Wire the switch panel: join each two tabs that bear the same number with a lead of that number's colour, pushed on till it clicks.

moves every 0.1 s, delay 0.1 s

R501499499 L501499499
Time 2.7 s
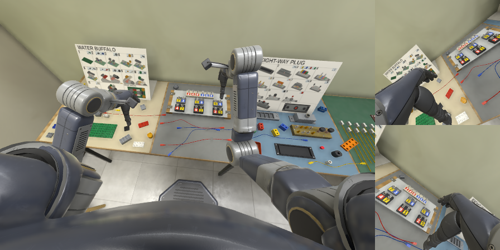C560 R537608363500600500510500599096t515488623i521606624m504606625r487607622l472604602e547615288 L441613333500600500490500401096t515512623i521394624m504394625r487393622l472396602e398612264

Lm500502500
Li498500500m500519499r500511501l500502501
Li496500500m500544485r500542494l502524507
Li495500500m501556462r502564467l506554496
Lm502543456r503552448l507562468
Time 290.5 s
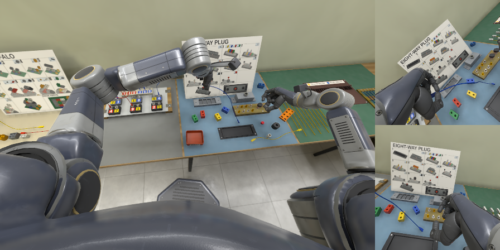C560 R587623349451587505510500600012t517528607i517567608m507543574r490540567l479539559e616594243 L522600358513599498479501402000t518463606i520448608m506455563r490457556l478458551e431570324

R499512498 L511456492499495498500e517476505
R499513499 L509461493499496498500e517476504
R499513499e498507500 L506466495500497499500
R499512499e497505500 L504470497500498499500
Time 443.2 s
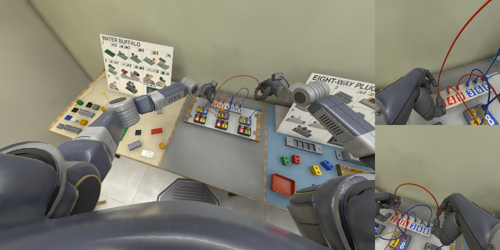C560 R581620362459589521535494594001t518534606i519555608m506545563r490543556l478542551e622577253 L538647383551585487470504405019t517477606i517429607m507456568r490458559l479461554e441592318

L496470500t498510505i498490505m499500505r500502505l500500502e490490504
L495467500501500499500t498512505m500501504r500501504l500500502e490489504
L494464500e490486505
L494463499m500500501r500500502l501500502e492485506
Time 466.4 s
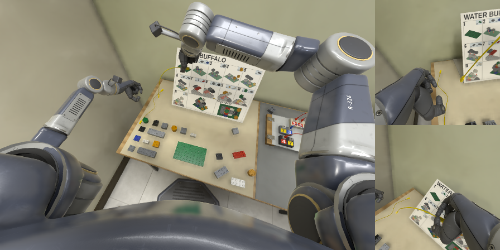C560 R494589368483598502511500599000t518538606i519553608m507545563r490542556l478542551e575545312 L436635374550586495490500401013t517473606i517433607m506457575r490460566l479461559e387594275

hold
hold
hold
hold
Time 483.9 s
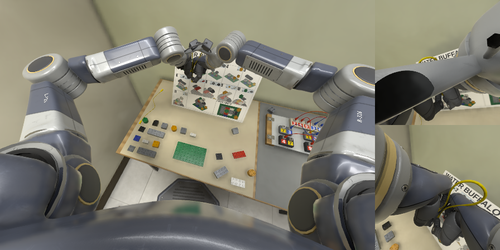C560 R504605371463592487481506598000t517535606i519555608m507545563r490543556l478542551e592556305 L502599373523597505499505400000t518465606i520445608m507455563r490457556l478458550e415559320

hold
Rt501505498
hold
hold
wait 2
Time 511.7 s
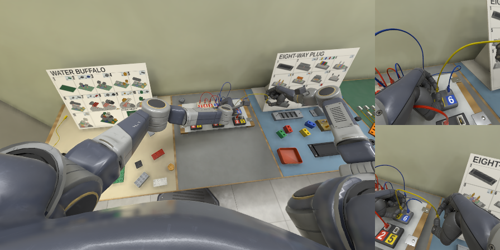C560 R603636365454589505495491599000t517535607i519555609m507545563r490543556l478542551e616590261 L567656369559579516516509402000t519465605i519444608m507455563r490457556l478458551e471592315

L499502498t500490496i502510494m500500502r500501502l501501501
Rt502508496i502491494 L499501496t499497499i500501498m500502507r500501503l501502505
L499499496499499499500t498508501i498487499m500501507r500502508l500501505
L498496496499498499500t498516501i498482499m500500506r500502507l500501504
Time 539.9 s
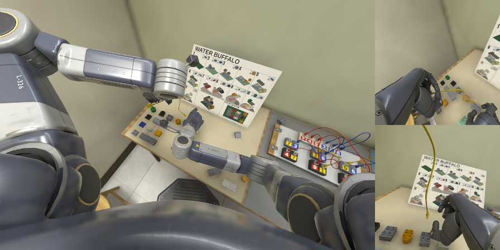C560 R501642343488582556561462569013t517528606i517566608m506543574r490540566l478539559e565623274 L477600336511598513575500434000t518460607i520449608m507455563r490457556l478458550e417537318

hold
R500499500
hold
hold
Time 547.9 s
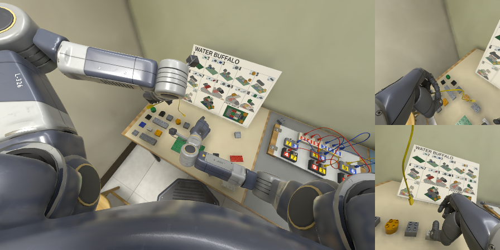C560 R510651337492583556564462566013t517528606i517566608m506543574r490540566l478539559e569627260 L477600336511599513576500435000t518460607i520449608m507455563r490457556l478458550e417536318

R500499500499499500500
R500499500499498500500 L500499500500501500500
R500499501498496500500 L500499501500503500500
R500499501497495500500 L500499501500504500500
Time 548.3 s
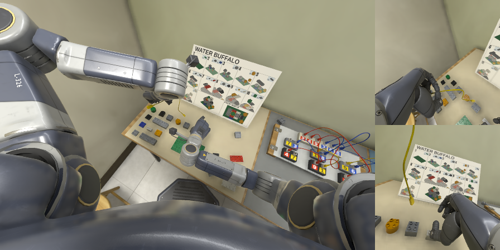C560 R510651338491583554563462568013t517528606i517566608m506543574r490540566l478539559e570627260 L477600336511599513575500434000t518460607i520449608m507455563r490457556l478458550e417536318

R500498502497493499500 L501499502500505500500
R498497502496491500500 L501500503500506500500
R499497503495490500500 L500500504500507500500
R498497503494488500500 L500499504501508500500
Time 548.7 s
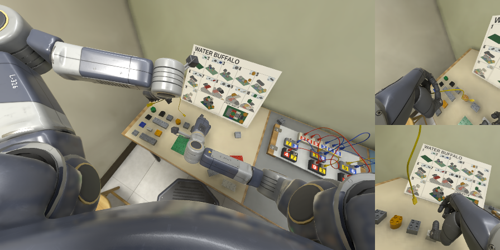C560 R509651339484587547552467579013t517528606i517566608m506543574r490540566l478539559e575625262 L477600338512599511568500427000t518460607i520449608m507455563r490457556l478458550e414536316

R498497505493487500500e517490512 L500499505501509500500
R498497505492485500500 L500499506500510499500
R497496505492484500500 L500499506500510499500
R497496506492484500500 L500500506500511500500
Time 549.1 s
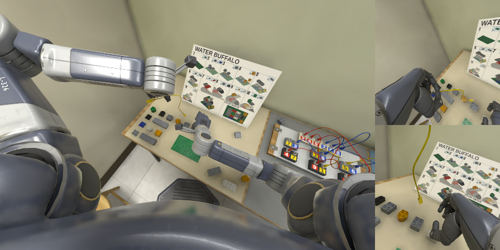C560 R508650341476592532533477591013t517528606i517566608m506543574r490540566l478539559e583620267 L477600341515598510557500418000t518460607i520449608m507455563r490457556l478458550e409536314

R497496506492484500500 L501500506500511500500e488510495
R497497506492484499500 L501499506500511500500e485515495
R497497506492484499500 L500500507500511500500e487513494
R497497506491483500500 L500500507501511500500
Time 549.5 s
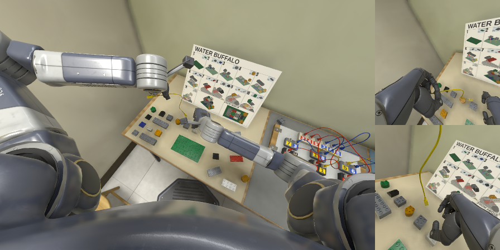C560 R506649343471594516513487598013t517528606i517566608m506543574r490540566l478539559e588614272 L477600343516599507544500410000t518460607i520449608m507455563r490457556l478458550e404539312

R497497505491483500500 L500499506501511500500
R497497505492484500500e511473524 L500499506500511500500
R496497505492484500500 L500499506500511499500
R496496506491484500500 L500499507500511499500
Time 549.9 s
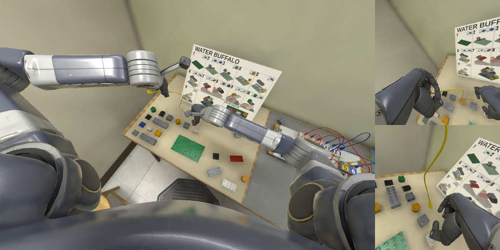C560 R505648345470595496487500599013t517528606i517566608m506543574r490540566l478539559e593604282 L477600347516599505528500404000t518460607i520449608m507455563r490457556l478458550e399542308

R495497506491484500500 L500499507500511500500
R496497506491484500500 L500500506500511500500
R496497505491484501500 L501500506501511500500e494503494
R496497505492484500500 L501499507501510500500e493500494
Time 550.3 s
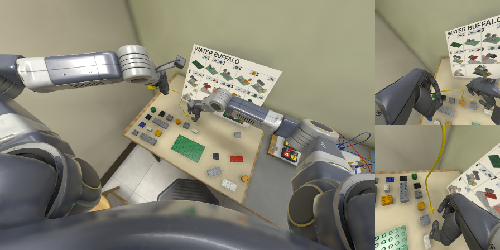C560 R503646348474593474461515591013t517528606i517566608m506543574r490540566l478539559e593591294 L477600350517599502509500400000t518460607i520449608m507455563r490457556l478458550e394544304

R495497505492484500500 L501499506500510500500
R495497505491483500500 L500499506500511500500
R495497505492483500500 L500499507500511499500
R495498504492484500500 L500499507500511499500
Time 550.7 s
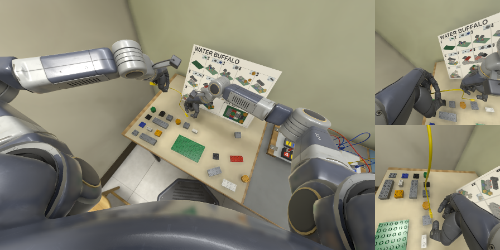C560 R501645350483589457440525576013t517528606i517566608m506543574r490540566l478539559e585588301 L478600353517598499493500400000t518460607i520449608m507455563r490457556l478458550e392546302

R495498504492484500500 L500499506500511500500
R495497505492484500500 L501500505500510500500
R496498504493486500500 L501500505500509500500
R496498503494488500500 L501499505500508500500
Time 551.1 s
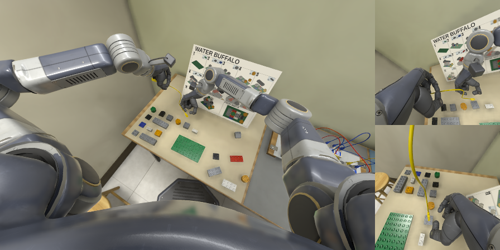C560 R499644352495583444425533556013t517528606i517566608m506543574r490540566l478539559e573585307 L478600356517598496477500403000t518460607i520449608m507455563r490457556l478458550e390548300

R497498503495489500500 L501499504501507500500
R498499502496491500500 L501499503501506500500e500501500
R499499501497493499500 L500499502500505500500
R499498501497494499500 L500499501500504500500
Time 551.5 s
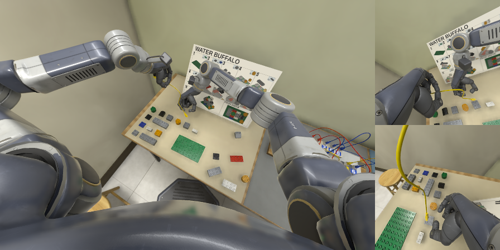C560 R498643353503579438418537543013t517528606i517566608m506543574r490540566l478539559e562582311 L478599358517598495468500405000t518460607i520449608m507455563r490457556l478458550e390549300

R499498500498495500500 L501500500500503500500
R499499499499497500500 L501500500500502500500
hold
R501499499
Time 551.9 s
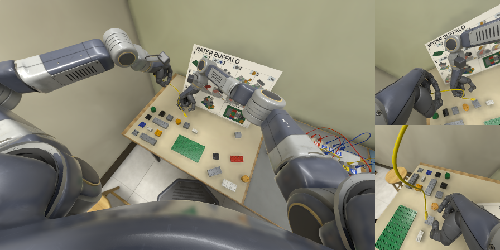C560 R498643353506577437416538538013t517528606i517566608m506543574r490540566l478539559e557581312 L478600359516598494465500406000t518460607i520449608m507455563r490457556l478458550e390549300

R502499499500500500500
hold
hold
hold
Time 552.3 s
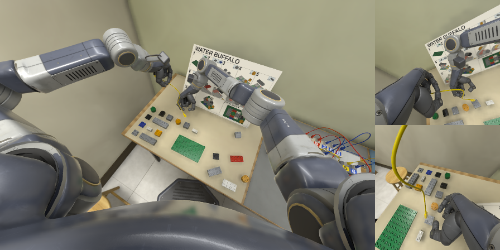C560 R498643353507577437416538538013t517528606i517566608m506543574r490540566l478539559e556581312 L478599359516598494465500406000t518460607i520449608m507455563r490457556l478458550e390549300

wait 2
R502500498 L502499498
hold
L501499499
hold
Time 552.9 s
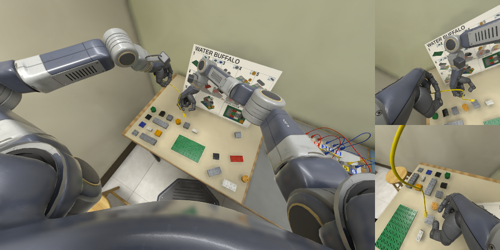C560 R498643353507577437416538538013t517528606i517566608m506543574r490540566l478539559e556581312 L478599359516598494465500406000t518460607i520449608m507455563r490457556l478458550e390549300

hold
hold
R499498494500498500500
R497498489500496500500
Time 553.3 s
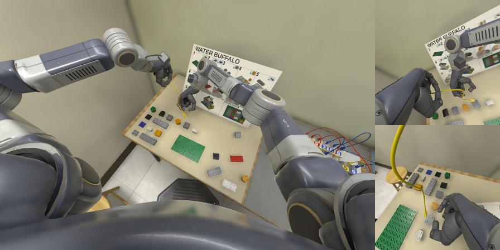C560 R498643353507577437415538537013t517528606i517566608m506543574r490540566l478539559e556581312 L478599359516598494465500406000t518460607i520449608m507455563r490457556l478458550e390549300

R495498484500496500500e504500500
R493497482499497500500e506500499
R494498485499498500500
R497499490
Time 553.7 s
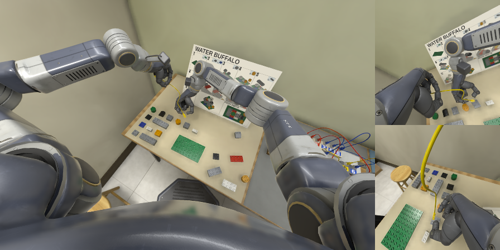C560 R495643347510576436414539532013t517528606i517566608m506543574r490540566l478539559e559582312 L478600359516598494465500406000t518460607i520449608m507455563r490457556l478458550e390549300

hold
hold
R501499498
hold
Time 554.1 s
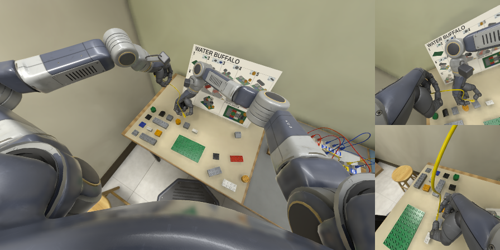C560 R495642345511576436414539532013t517528606i517566608m506543574r490540566l478539559e560582311 L478600359516598494465500406000t518460607i520449608m507455563r490457556l478458550e390549300

hold
R500500499501500501500
Rt500504500i501495500
R500500498t500505500
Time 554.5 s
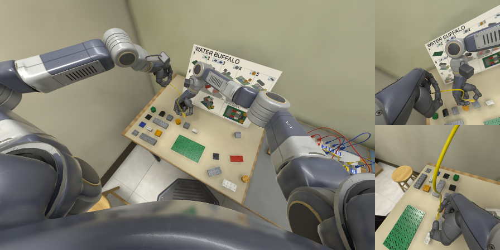C560 R495643345510577437413538532013t517528606i517566608m506543574r490540566l478539559e560583311 L478600359516598494465500406000t518460607i520449608m507455563r490457556l478458550e390549300

Ri501495500
Ri500495500
Ri500495500
Rt500501500i500495500
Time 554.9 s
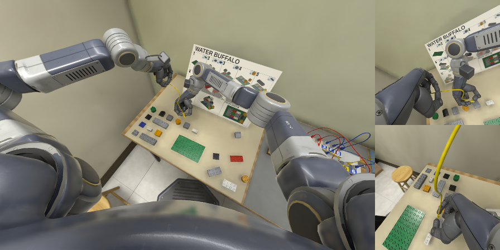C560 R495643345510577437413538532004t517533606i518560608m506543574r490540566l478539559e561583311 L478600359516598494465500406000t518460607i520449608m507455563r490457556l478458550e390549300

Rt500503500i501494500
Rt500504500i501494499
Rt500500499i500499499
Rt500502498i500498497m500500499r500500499l501500499
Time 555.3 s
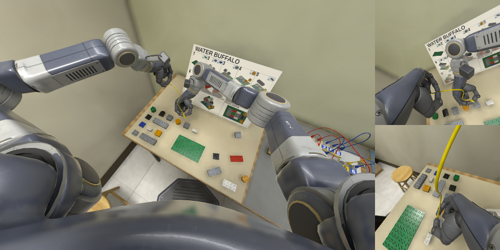C560 R495643345510577437413538532000t517534607i519555609m506543574r490540566l478539559e561583311 L478600359516598494465500406000t518460607i520449608m507455563r490457556l478458550e390549300

Rt501504497i501496496m500500497r500500497l501500497
Ri501496498
Ri501495498m500500497r500500497
Rm500500497r500500497l501501497
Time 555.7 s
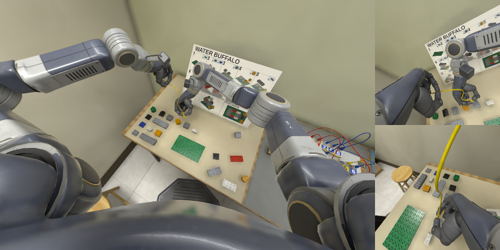C560 R495643345510577437413538532000t518535606i519556608m506543571r490540563l479539557e561583311 L478600359516598494465500406000t518460607i520449608m507455563r490457556l478458550e390549300

Rm500500497
R501499499t500505498i501494497m500500497r500500497 Lt500493496
R503496499501501500500t500506497i501493496m500500497r500501497l500500498 L500500498i501507495
R505493499502503499500m500500497l500500498 L498502498500499499500t501492495
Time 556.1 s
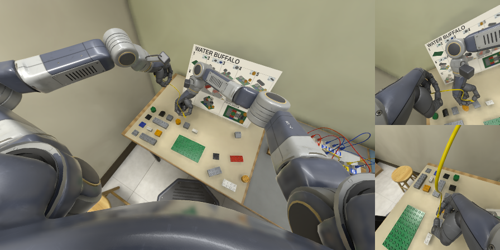C560 R495642345510577437413538533000t517535606i519555608m506543568r490540560l479540554e561583311 L478600359516598494465500406000t518460607i520449608m507455563r490457556l478458550e390550300

R508488499503505499500t501507497i501492496m500500497r500501497l500500498 L496504498499497497500t500492495
R510484500504507499500m500500497l500501498 L495505497499496496500
R513478501506509498500 L493507497499496495500
R515474501507511497500m500501498r499501499 L491509497499495495500
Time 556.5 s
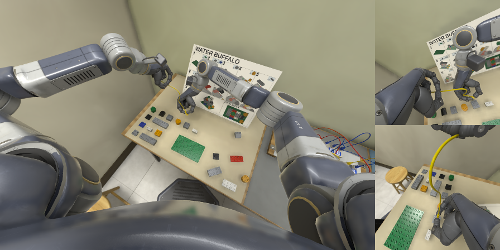C560 R498637346506580440417538542000t517534606i519555608m507544564r490541557l479540552e568582310 L476602358521597494469501405000t519460607i523449608m507455563r490457556l478458550e388552298

R516471501508514498500e532484495 L490509496499493494500
R516470501508515498500e532484492 L491509496499493494500
R515472501508515497500m500501500r500502499l500501500e526484493 L494510496499494494500
R512475501508515497500 L496509497499495495500
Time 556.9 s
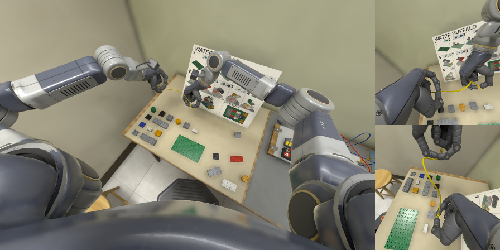C560 R504625347498587450430534563000t517534606i519555608m506545563r490542556l479541551e582576307 L472606357531595494478501402000t519460607i523449608m507455563r490457556l478458550e384558292

R509478501509515497500 L499507497499496496500
R507480500509515497500 L501506497499497497500
R505482499509515497500 L504506496499498498500e501504501
R503484499509516497500 L506505496e503502504
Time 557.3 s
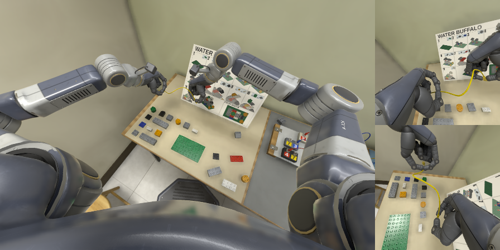C560 R508616348492593464448527581001t517534606i519555608m506545563r490543556l478542551e591569304 L472610356537593495484500401000t519460607i523449608m507455563r490457556l478458550e382562289

R502485500508516497500 L507505496500499499500e504503505
R502485500508515497500 L506505497500498499500
R502485500509515496500 L506505497500498498500
R502485499509515496500 L506504497
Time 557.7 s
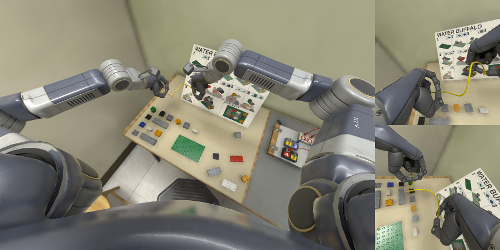C560 R508610349490597478470518594001t517534606i519555608m506545563r490543556l478542551e594563303 L474612355538592495486500401000t519460607i523449608m507455563r490457556l478458550e383564290

R501486499509515497500e494483504 L506504497500499499500
R501486499509515497500e493483505 L507505496499498499500
R501486500508514498500e492486505 L506505497500498499500
R501488500507513498500 L505504497500499499500
